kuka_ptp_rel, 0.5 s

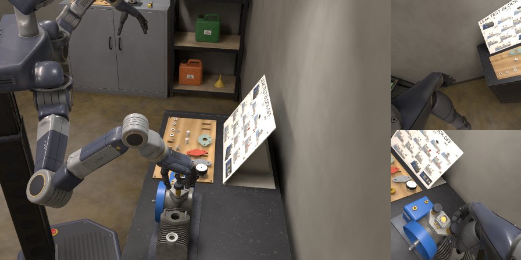R joints 94 66 -51 93 70 -90 -10, 392 -531 179, 0 0 -100, 99 -10 0, 37, tips 15 21 125, 24 72 126, 6 73 125, -10 41 66, -21 39 59. L joints 71 101 -43 103 91 -103 35, 422 298 360, 0 0 -100, -100 0 0, 96, tips 15 12 123, 21 -106 124, 4 -106 125, -13 -107 122, -28 -104 102. Torso joints 621. Base. Camera 155 -1294 887, 29 79 -55, 95 -32 4

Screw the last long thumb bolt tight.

R: PTP_REL {A1 -0.78, A2 0.57, A3 0.96, A4 -3.31, A5 4.28, A6 -1.23, A7 -8.83}
R: GRIP(35.0)
R: SET_thumb({thumb_x 0.5, thumb_y 1.9, thumb_z 0.4})
R: SET_index({index_x -0.1, index_y -2.0, index_z -0.1})
R: SET_middle({middle_x -0.2, middle_y -1.7, middle_z 0.0})
L: PTP_REL {A1 0.03, A2 0.02, A3 0.06, A4 0.05, A5 0.05, A6 -0.03, A7 0.04}
